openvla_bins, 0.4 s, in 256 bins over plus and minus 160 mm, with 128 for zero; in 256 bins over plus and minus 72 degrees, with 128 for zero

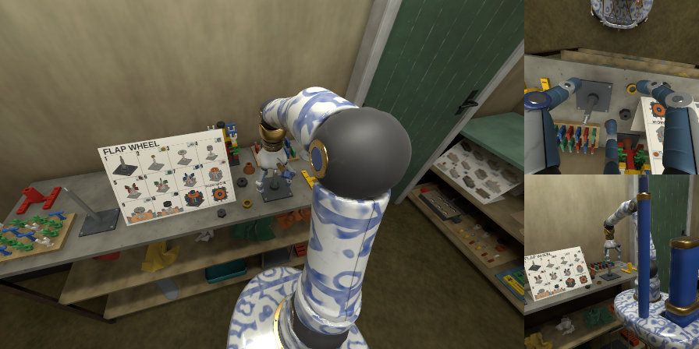R 31 23 684, 1 70 71, -99 -9 9, 85, tips 0 -56 147, 42 24 147, -42 24 147. Base. Camera 688, 0 -70 -72

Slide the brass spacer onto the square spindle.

74 159 186 128 142 144 109 128 138 128 123 125 128 133 125 128 128 128 128
